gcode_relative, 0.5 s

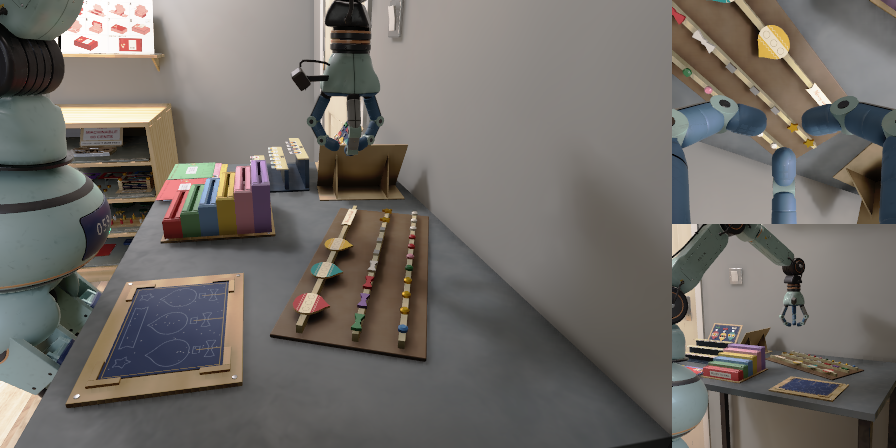R 508 -189 174, 0 0 -100, 7 100 0, 28, tips 0 -22 133, 19 11 133, -19 11 133. Base. Camera 352 -836 336, 19 90 -40, 98 -20 2

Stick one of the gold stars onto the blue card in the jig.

G91 G1 X0.0 Y0.0 Z0.0 A0.0 B0.0 C0.0 S28.1
M100 (base) 11.6 16.5 -0.6
